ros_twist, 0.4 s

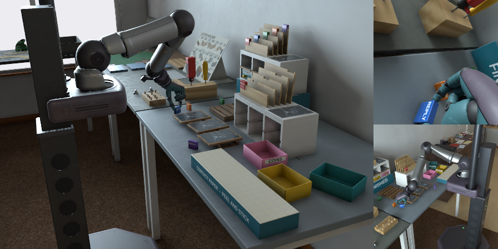R 474 342 37, 14 -19 -97, 82 57 1, 22, tips 15 21 124, 15 72 125, 7 43 74, -10 40 66, -21 39 59. Base. Camera -104 -1332 630, 33 87 -36, 93 -36 -3

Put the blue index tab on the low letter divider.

twist: {linear: {x: 0.000, y: 0.000, z: 0.004}, angular: {x: 0.00, y: 0.00, z: 0.00}}
gripper: {position: 0.005}
thumb: {thumb_x: 0.000, thumb_y: 0.016, thumb_z: -0.004}
index: {index_x: 0.002, index_y: -0.016, index_z: -0.004}
middle: {middle_x: 0.000, middle_y: 0.000, middle_z: -0.008}
ring: {ring_x: 0.000, ring_y: 0.001, ring_z: -0.006}
little: {little_x: 0.002, little_y: 0.000, little_z: -0.008}
cmd_vel: {linear: {x: 0.000, y: 0.000}, angular: {z: 0.000}}
